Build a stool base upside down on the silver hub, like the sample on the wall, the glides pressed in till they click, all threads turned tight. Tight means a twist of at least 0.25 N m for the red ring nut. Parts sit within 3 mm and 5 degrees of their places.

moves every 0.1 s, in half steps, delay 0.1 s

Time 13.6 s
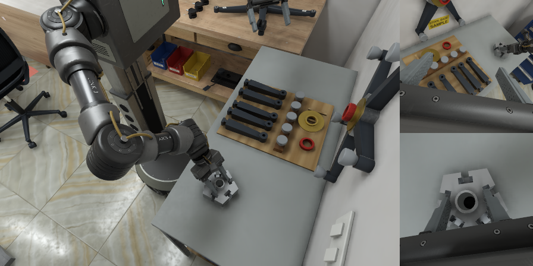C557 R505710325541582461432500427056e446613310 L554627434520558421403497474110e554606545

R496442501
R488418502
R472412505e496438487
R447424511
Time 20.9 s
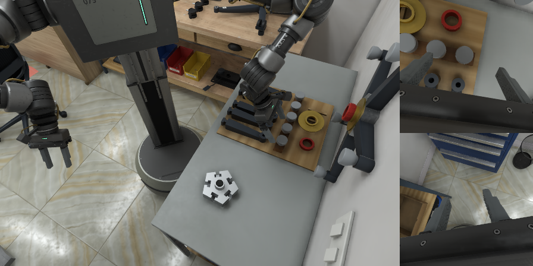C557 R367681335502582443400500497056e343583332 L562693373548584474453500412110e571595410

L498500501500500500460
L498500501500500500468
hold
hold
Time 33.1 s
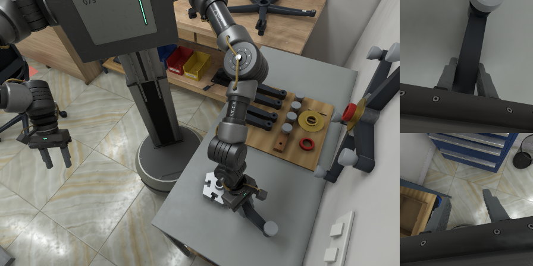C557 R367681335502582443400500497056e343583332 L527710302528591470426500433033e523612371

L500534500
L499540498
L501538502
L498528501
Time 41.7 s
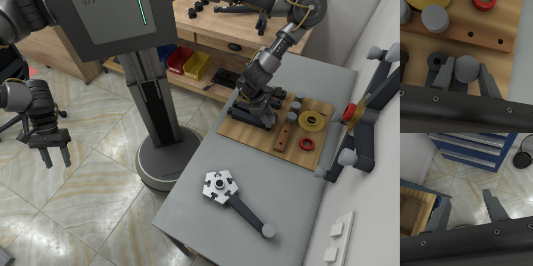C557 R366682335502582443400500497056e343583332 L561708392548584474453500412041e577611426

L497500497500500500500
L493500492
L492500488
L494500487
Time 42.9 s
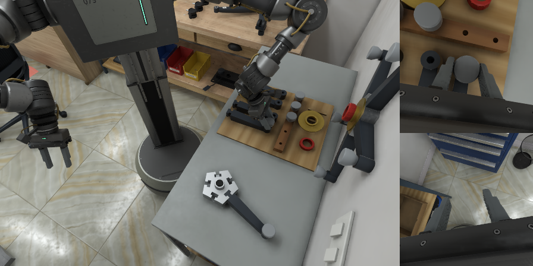C557 R367681335502582443400500497056e343583332 L560708390548584474453500412049e575611422

hold
hold
L497496503
L485470507503500501500
L469448514504500507496e493462466
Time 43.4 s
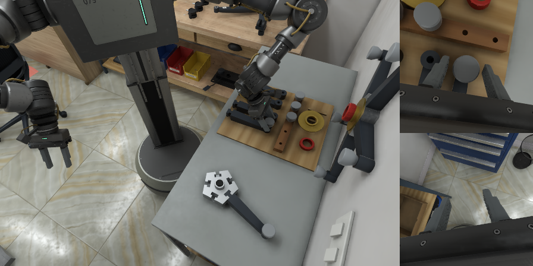C557 R367681335501582443400500497056e343583332 L559707390548584475453500412059e575610421

L436458531507500517500e483454447
L410484548511500522500e474476439
L416500546512500519500e472498446
L439504532509498514500e478500457
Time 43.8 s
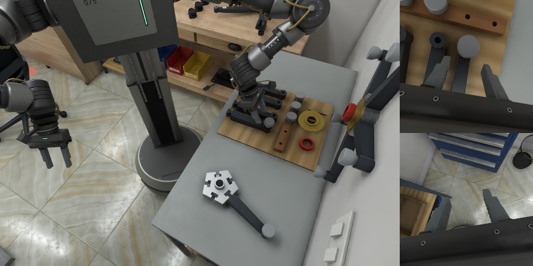C557 R367681335501582443400500497056e343583332 L548701396539589478453499412055e572604413

L468504519505498509500e486496475
L490502507503500503500e494496489
hold
hold
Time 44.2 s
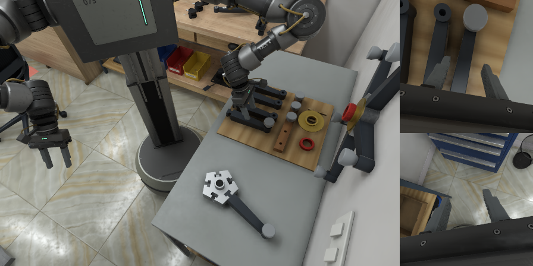C557 R367681335501582443400500497056e343583332 L540701400533593483453500412055e568604407

L498500501
hold
hold
L497518503
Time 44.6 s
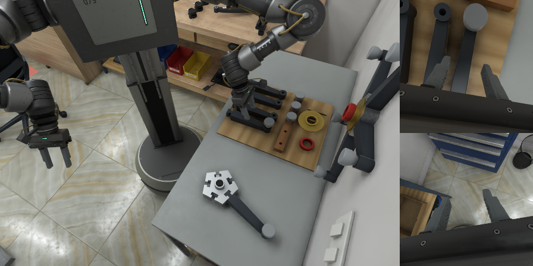C557 R367681335502582443400500497056e343583332 L540701400533593483453500412055e568604407

L494540506
L494564506
L494574506
L496562506e505552528
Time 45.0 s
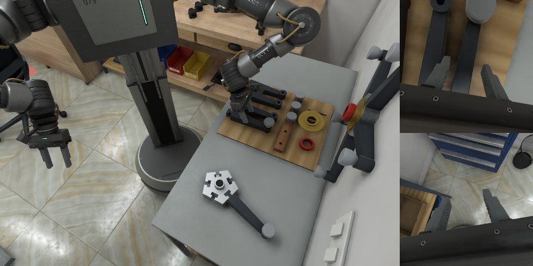C557 R367681335502582443400500497056e343583332 L539713401533593483453500412055e567614408

L497542503e509542535
L500518500
L500506500
hold
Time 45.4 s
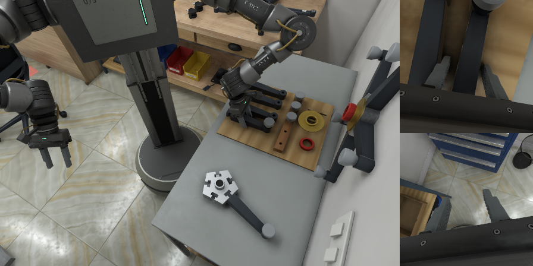C557 R367681335502582443400500497056e343583332 L539718402533593483453500412055e568619413

L500500500500500500466
hold
hold
hold
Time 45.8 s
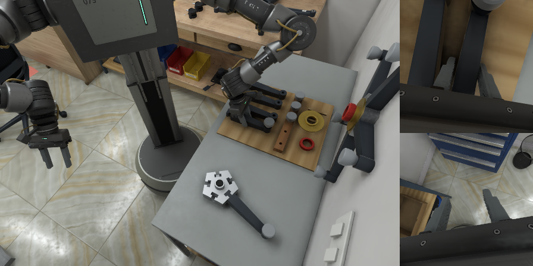C557 R367681335502582443400500497056e343583332 L539718402533593483453500412033e568619413

hold
hold
L498494501
L498472501
L499446496500502500500
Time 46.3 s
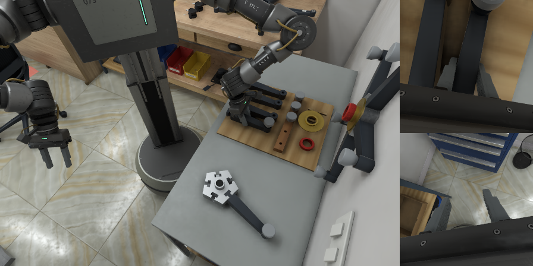C557 R367681335501582443400500497056e343583332 L538716402533593483453500412033e568618412

L493420483500508500500e494440460
L485410467500514500500e485426448
L472430440499526498500e478442446
L464462419499534498500e479468461
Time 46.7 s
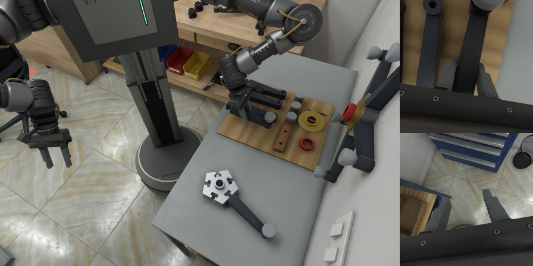C557 R367681335501582443400500497056e343583332 L535701395531593479444500417033e566606404

L458486408499538498500e481488468
L457496407500540500500e486492477
L458500408500540500500e490498482
L457498407498540501500e489498485
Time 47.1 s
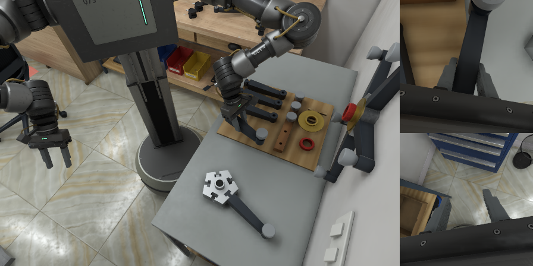C557 R367682335501582443400500497056e343583332 L527699377524593472424501435033e563604399

L458496408498540501500e489496485
L456496409498540501500
L456498409498540501500
L456498409498540501500
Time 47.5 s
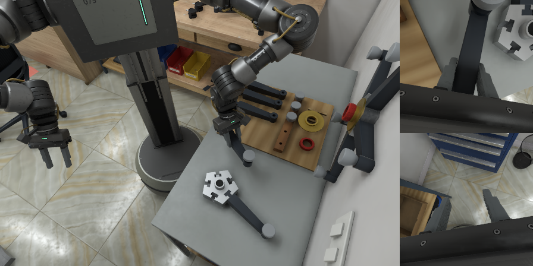C557 R367681335502582443400500497056e343583332 L519699361517593467410501456033e560604396

L456498409498540501500
L456498409498540501500
L457498411498540501500e467496469
L457498411498540501500
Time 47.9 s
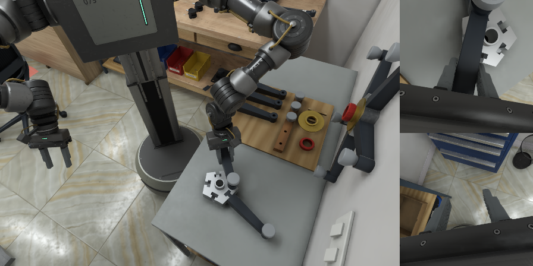C557 R367681335501582443400500497056e343583332 L509699340505593464401500487033e554604389

L457496411498540501500
L457498411498540501500
L457498411498538501500
L457498413498538501500
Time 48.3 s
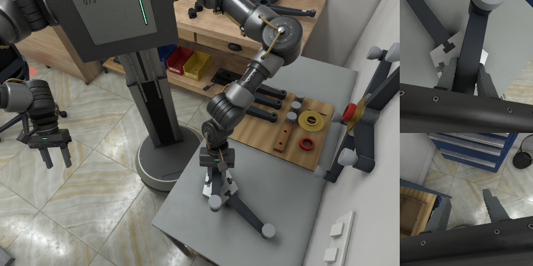C557 R367681335501582443400500497056e343583332 L500699322494593464401500515033e545604382

L457496413500540500500
L457500413500540500500
L462518420498536501500
L465540431497530499500
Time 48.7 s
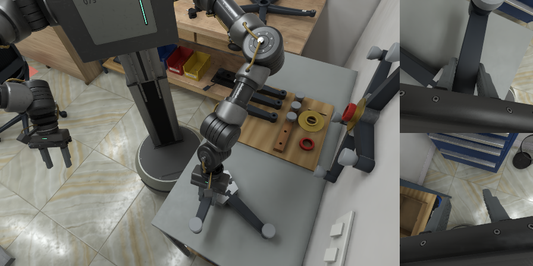C557 R367681335501582443400500497056e343583332 L492700306485593467408499539033e535604375

L480548456497520499500
L493544483
L502528499
hold
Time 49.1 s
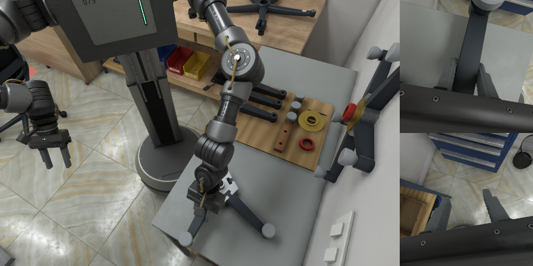C557 R367682335502582443400500497056e343583332 L488709298482593468413500550033e521612370

hold
hold
hold
L500502500
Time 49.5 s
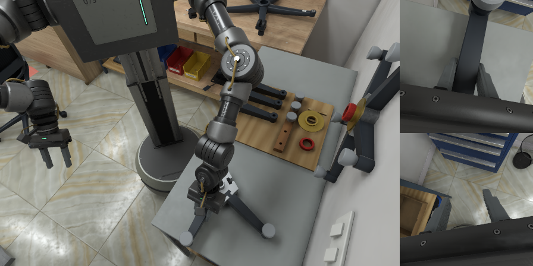C557 R367681335502582443400500497056e343583332 L488709298482593468413500550033e521613370

L502506499
L503514501499500503500
L501524502
L500534500
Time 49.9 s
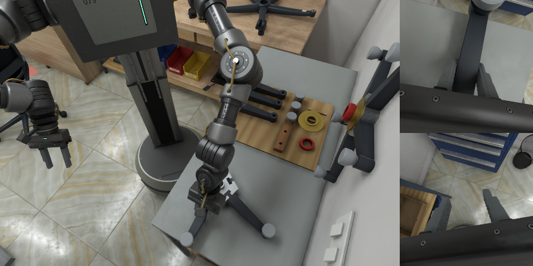C557 R367681335502582443400500497056e343583332 L488712298481593468413500550033e521615371

L499538498
L501538502
L501530502
hold
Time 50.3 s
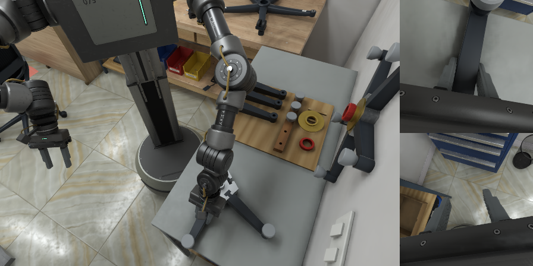C557 R366682335502582443400500497056e343583332 L488720298481593467413500550033e517621371

L501504502
hold
hold
L500500500502500499521
hold
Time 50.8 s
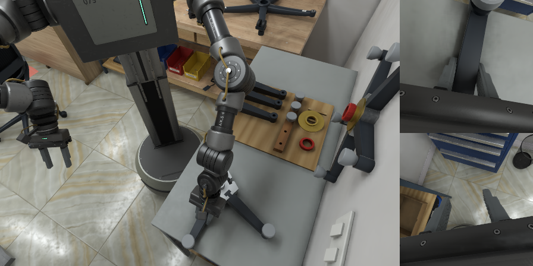C557 R367681335502582443400500497056e343583332 L488720298481592467413500549033e517621371

hold
hold
L500494500
L500466500
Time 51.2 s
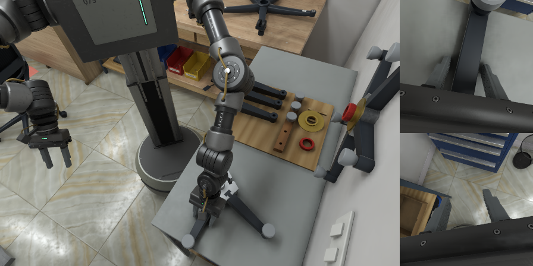C557 R367681335502582443400500497056e343583332 L488721298481593468413500549054e516621371

L503434503
L511408513498496501500
L525406532500488500504e576424515
L546432557498480501500e593442533
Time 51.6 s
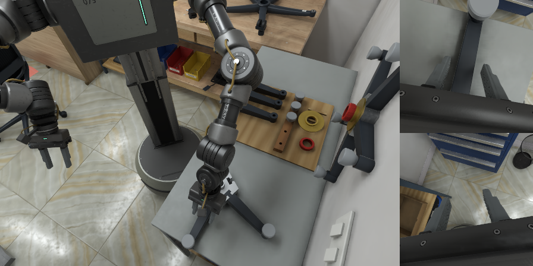C557 R366682335502582443400500497056e343583332 L490707300482592467412500547054e528609372

L561468579499474503500e601470552
L572492593497468503500e602488564
L574498592496466501500
L574500594496466501500
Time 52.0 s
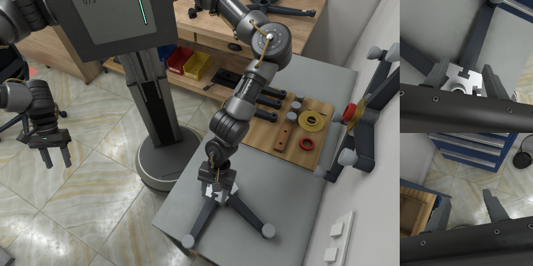C557 R367681335502582443400500497056e343583332 L500700313487592462405500533058e543604380

L572500594498468501500
L572500594498468501500
L574500594498468501500
L574502594496468501500
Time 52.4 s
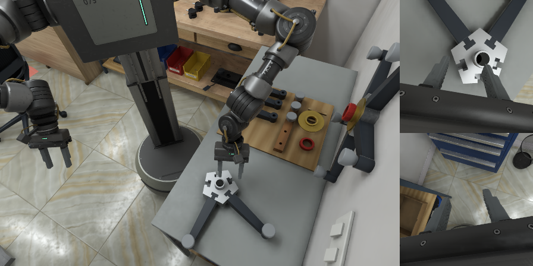C557 R367681335502582443400500497056e343583332 L515700332496591458400500509058e560604395

L574502594496468499500e554500583
L574502594497468499500e547496582
L574500594497468499500e545494587
L572500594497468499500e543498593
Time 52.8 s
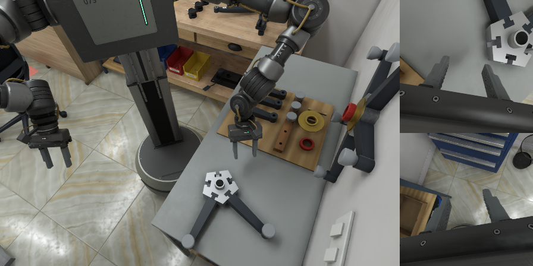C557 R367681335502582443400500497056e343583332 L531700351506589456401500486058e572604413

L572500594496468499500e538496599
L574500594496468499500
L575500596497466499500
L573500596497466499500
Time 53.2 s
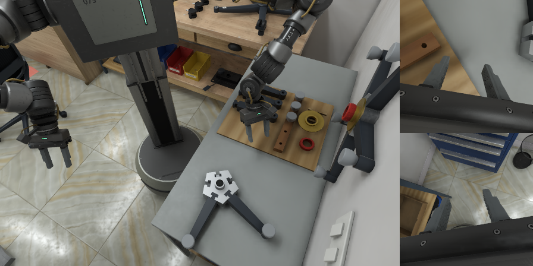C557 R367681335502582443400500497056e343583332 L548700373518588456408499461058e581603438

L572500594497468497500
L573500596497468497500
L575500598497468497500
L575500598497468499500
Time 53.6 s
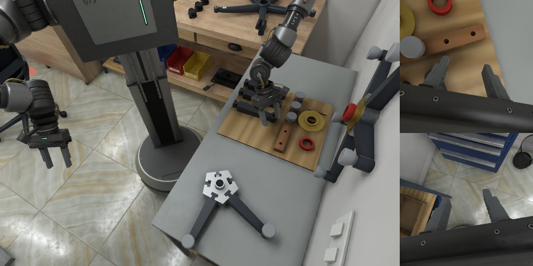C557 R367681335502582443400500497056e343583332 L563700393529587460419500441058e583601461

L575500596497468497500
L573500596497466497500
L571500597499466496500
L570500595499468496500
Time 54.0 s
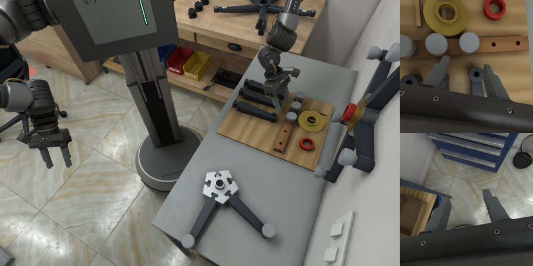C557 R367681335502582443400500497056e343583332 L579700412539585466435499424058e581597480

L569500591499470496500e478482574
L555500575499476498500
L537498549497484499500
L519500526499492498500
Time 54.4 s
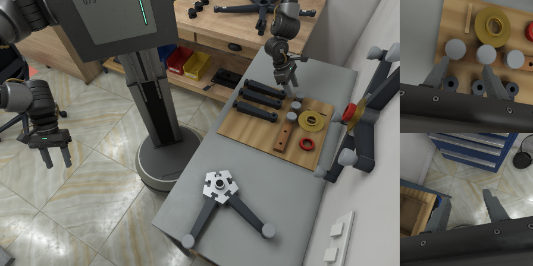C557 R367681335502582443400500497056e343583332 L590700428546584473450500413058e577594491

hold
L499500498
hold
hold
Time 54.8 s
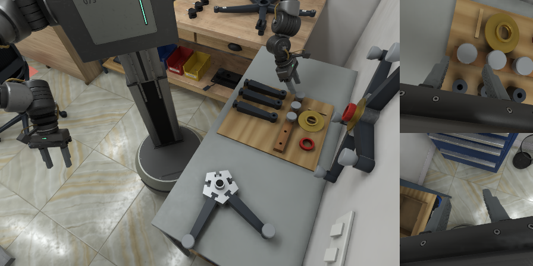C557 R367681335501582443400500497056e343583332 L593700431548584474453500412058e577594493

L510510497
L520522489e514504466
L532538481
L537550478
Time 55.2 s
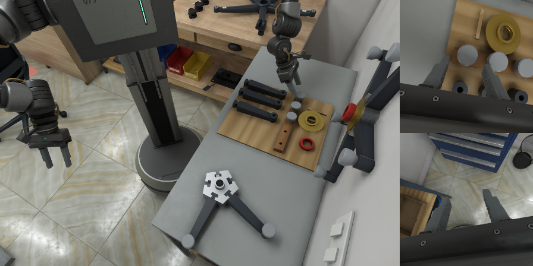C557 R367681335502582443400500497056e343583332 L595702430548584474453500412058e578594490

L530544482
L513532494
L502516499
hold
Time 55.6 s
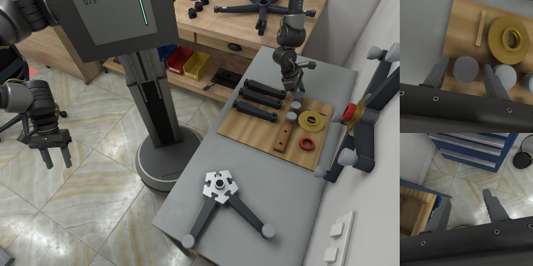C557 R367681335501582443400500497056e343583332 L600711427548584475453500412058e581598480

hold
L500498500500500500471
L500500500
hold
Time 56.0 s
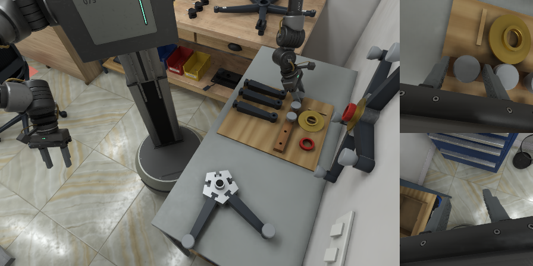C557 R367681335502582443400500497056e343583332 L600711427548584474453500412058e581598480

hold
hold
hold
L500494500
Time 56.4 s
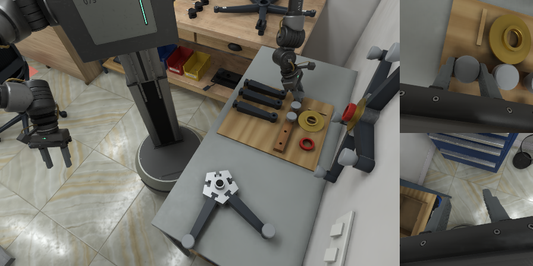C557 R367681335501582443400500497056e343583332 L600711427548584474453500412041e581598480

L500470500
L498444501
L487440506
L475456514
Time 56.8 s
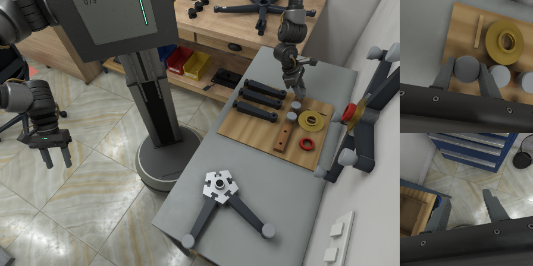C557 R367681335501582443400500497056e343583332 L599703427548584474453500412041e579594487

L462476520
L453492523
L447504525
L445508530
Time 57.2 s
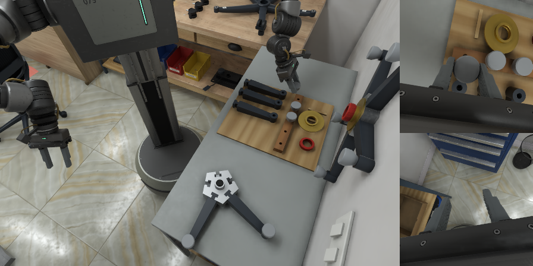C557 R367681335501582443400500497056e343583332 L592700431548584474453500412041e577592491

L457510524
L473510515
L489508504
hold
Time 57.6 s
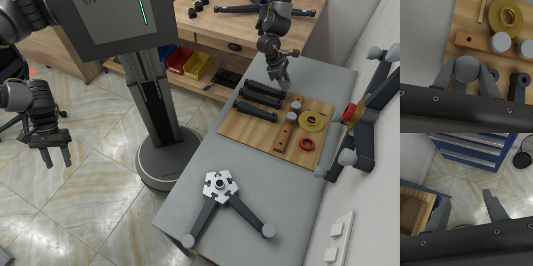C557 R367681335502582443400500497056e343583332 L584702436548584474453500412041e577593491

hold
hold
hold
L498502501
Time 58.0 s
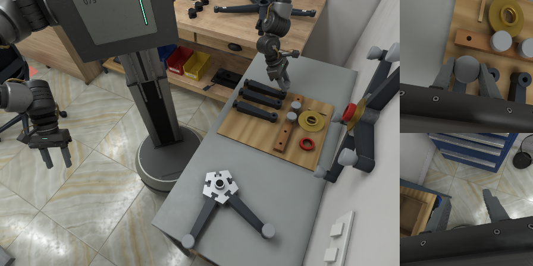C557 R367681335501582443400500497056e343583332 L584702435548584474453500412041e578593491

L498508501
L500512500e510504480
L500516500
L500524500
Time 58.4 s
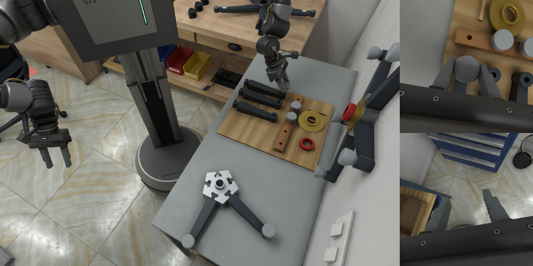C557 R367681335502582443400500497056e343583332 L584704435548584474453500412041e579593487

L499530503
L501526502503500501500
L501520502
L501520502503500503500
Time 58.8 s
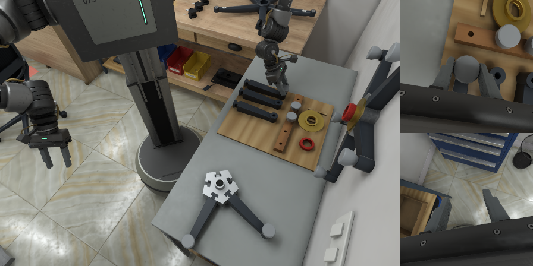C557 R366681335502582443400500497056e343583332 L584708435548584475453500412041e580596484

L501524504504500505500
hold
hold
L501512502503500503500
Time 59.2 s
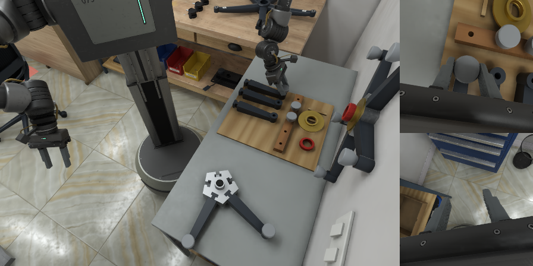C557 R366682335502582443400500497056e343583332 L584708435548584475453500412041e580596483

L499502503500500500518
L499500503
hold
hold
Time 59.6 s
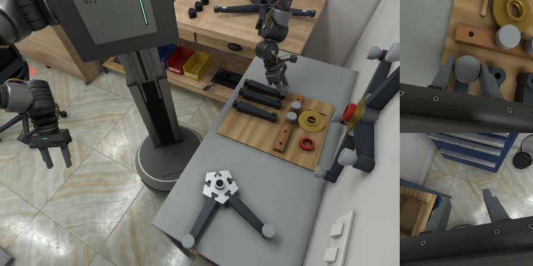C557 R367681335501582443400500497056e343583332 L584708436548584474453500412050e580596484

L497498499
L499498498
L501494497
L501470489
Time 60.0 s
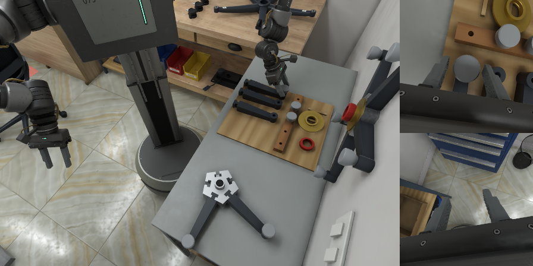C557 R367681335502582443400500497056e343583332 L584708435548584475453500412059e580596484

L500448475
L503454442
L505476412
L508492413
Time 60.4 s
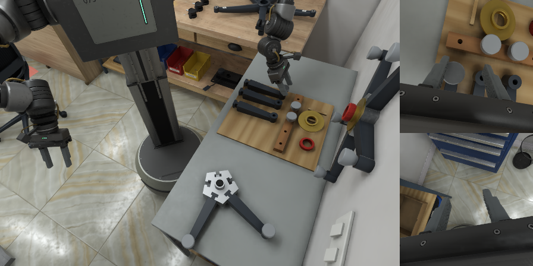C557 R366681336502582443400500497056e343583332 L584700428548584474453500412059e579593487

L507498437
L503500472
L499500492
hold
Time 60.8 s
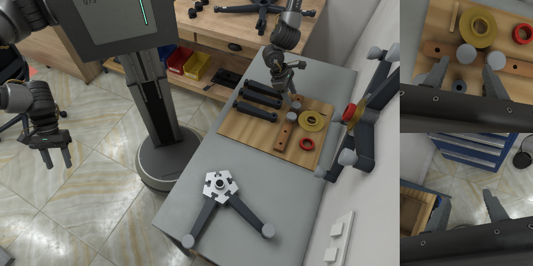C557 R367681335501582443400500497056e343583332 L585700416548584475453500412059e581597477

hold
hold
hold
hold
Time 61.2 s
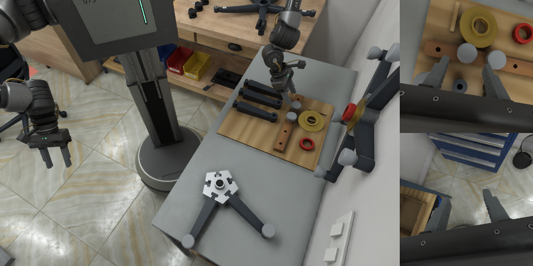C557 R367681335502582443400500497056e343583332 L585699417548584475453500412059e581597476

L500500500
L498500501
hold
hold
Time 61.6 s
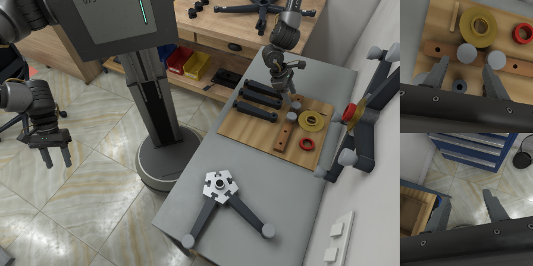C557 R367681335502582443400500497056e343583332 L585700417548584475453500412059e582598476

hold
L509510495
L520522489
L532538483
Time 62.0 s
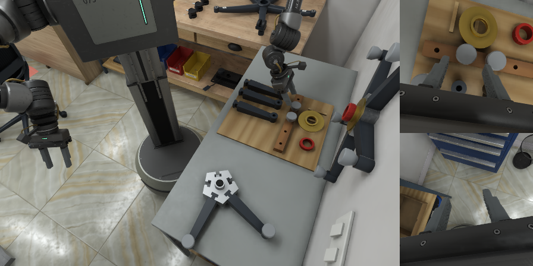C557 R367681335502582443400500497056e343583332 L587702415548584475453500412059e582598475

L538548480
L531546484
L515534493
L504516501
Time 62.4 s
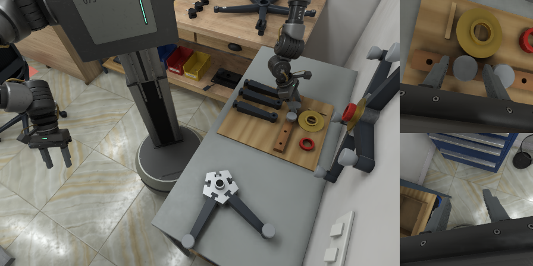C557 R367681335501582443400500497056e343583332 L593710412548584475453500412059e582602470

L498504501
hold
L498500501500500500470
hold
